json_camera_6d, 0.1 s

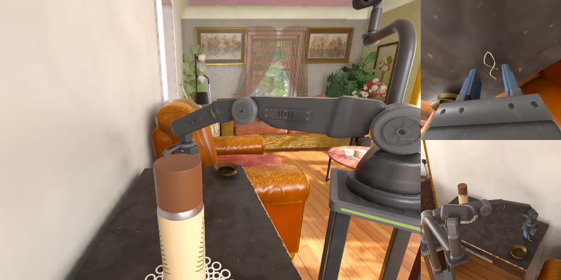R -100 122 856, 1 96 27, -83 -14 55, 43. Camera 385, -1 -96 -27
{"arm": {"position": [-0.100, 0.122, 0.856], "rotation": [-0.564, 0.234, -0.792, -0.826, -0.142, 0.546], "gripper": 0.043}}

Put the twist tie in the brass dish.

{"arm": {"position": [-0.100, 0.136, 0.860], "rotation": [-0.577, 0.231, -0.783, -0.816, -0.147, 0.559], "gripper": 0.022}}
